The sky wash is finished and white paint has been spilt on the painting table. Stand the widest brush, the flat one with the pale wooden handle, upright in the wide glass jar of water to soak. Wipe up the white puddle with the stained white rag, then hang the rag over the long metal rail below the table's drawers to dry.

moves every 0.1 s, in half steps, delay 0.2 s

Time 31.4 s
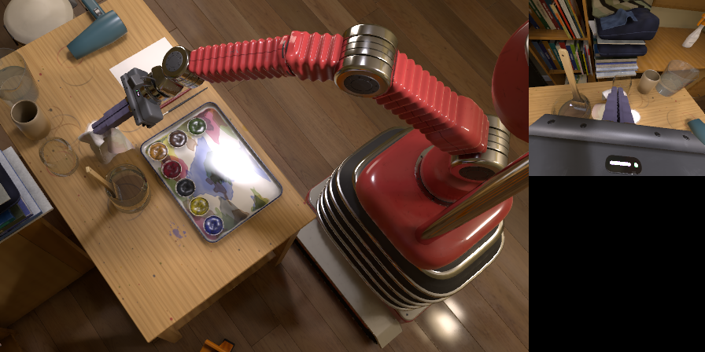C571 R419801382424557471464500593002

R503544495
R499562497
R495566504
R487560516500502500500
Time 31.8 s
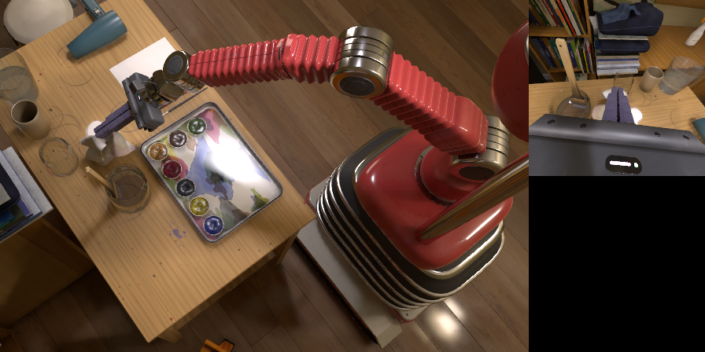C571 R419809381424557470463500593002

R481550528500504500500
R478546534500506500500
R477546536
R477544536500504500500
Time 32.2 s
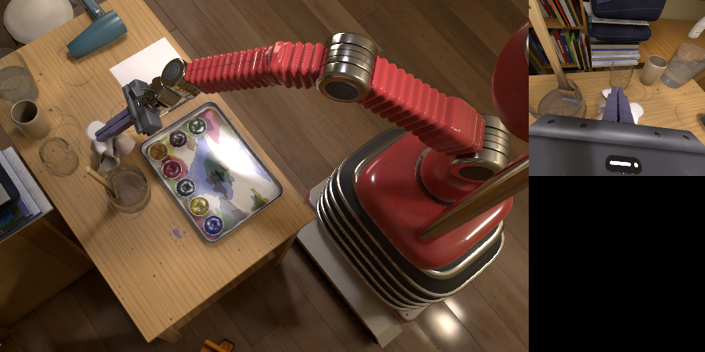C571 R416822387424558471465500594002

R479542536500506500500
R478540534501506503500
R479536532501504503500
R482532531500504500500
